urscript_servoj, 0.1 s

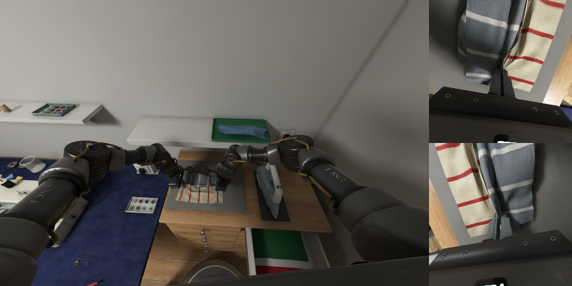R joints 69 12 -108 75 -49 -12 -112, 518 -55 889, 7 22 -97, 99 -15 4, 5. L joints 73 17 -116 70 -45 3 -134, 546 132 889, 0 -23 -97, -99 15 -3, 3. Torso joints 936. Base. Head -5 45. Camera 129 -7 1635, 70 -6 -71, -9 -100 0
servoj([1.1969, 0.2038, -1.8912, 1.3107, -0.8607, -0.2158, -1.9477]) # right
rq_move(243) # right
servoj([1.2724, 0.2913, -2.0224, 1.2134, -0.7849, 0.0467, -2.3424]) # left
rq_move(248) # left
set_torso([0.936])
set_base([0.000, 0.000, 0.0000])
set_head([-0.0871, 0.7870])

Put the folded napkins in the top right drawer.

servoj([1.2142, 0.2133, -1.8834, 1.3454, -0.8832, -0.2243, -1.9254]) # right
rq_move(245) # right
servoj([1.2945, 0.3028, -2.0162, 1.2544, -0.8057, 0.0312, -2.3216]) # left
rq_move(247) # left
set_base([0.000, 0.000, -0.0003])
set_head([-0.0894, 0.7869])
